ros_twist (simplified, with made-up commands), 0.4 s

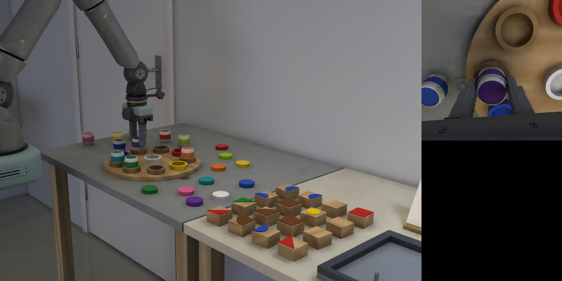R 469 -63 55, 0 0 -100, 0 -100 0, 39. Camera -478 -1511 522, 63 73 -26, 75 -66 0

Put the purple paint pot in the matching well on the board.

twist: {linear: {x: 0.000, y: 0.000, z: -0.019}, angular: {x: 0.00, y: 0.00, z: 0.00}}
gripper: {position: 0.029}
